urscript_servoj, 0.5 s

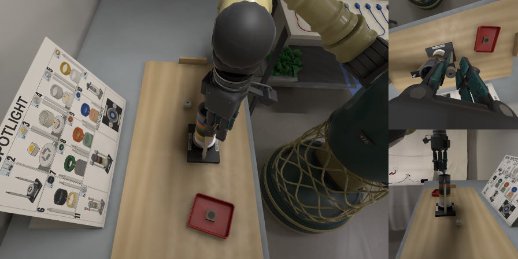R joints 127 38 75 96 -60 -95 -68, 713 -131 226, 0 1 -100, 82 57 1, 23. Torso joints 414. Camera 895 86 655, -25 -46 -85, -91 41 5
servoj([2.2133, 0.6574, 1.3138, 1.6828, -1.0534, -1.6601, -1.1876])
rq_move(202)
set_torso([0.414])

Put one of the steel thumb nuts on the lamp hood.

servoj([2.1948, 0.6634, 1.3216, 1.6946, -1.0689, -1.6543, -1.1798])
rq_move(223)
set_torso([0.415])
